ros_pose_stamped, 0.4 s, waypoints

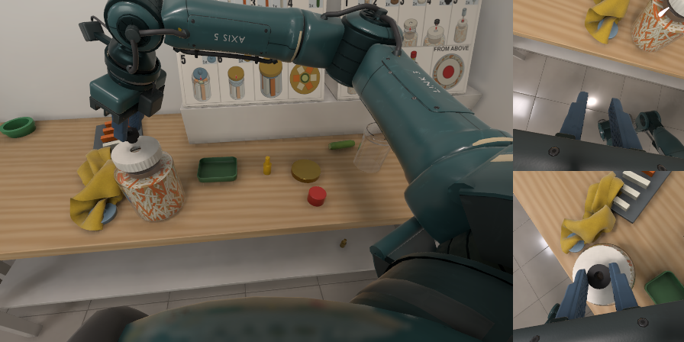R 530 -17 228, 36 32 -87, 65 -76 -1, 28. L 368 205 225, 40 -16 -90, -40 -92 -1, 28. Camera 99 -41 475, 61 -36 -71, -51 -86 0
right_pose: {position: {x: 0.5296, y: -0.0175, z: 0.2280}, orientation: {x: -0.909, y: -0.333, z: -0.232, w: 0.093}}
right_gripper: {position: 0.0278}
left_pose: {position: {x: 0.3679, y: 0.2048, z: 0.2246}, orientation: {x: 0.955, y: -0.198, z: 0.217, w: 0.040}}
left_gripper: {position: 0.0280}

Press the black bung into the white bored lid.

right_pose: {position: {x: 0.5302, y: -0.0140, z: 0.2221}, orientation: {x: -0.908, y: -0.336, z: -0.233, w: 0.094}}
right_gripper: {position: 0.0000}
left_pose: {position: {x: 0.3679, y: 0.2048, z: 0.2245}, orientation: {x: 0.955, y: -0.198, z: 0.217, w: 0.040}}
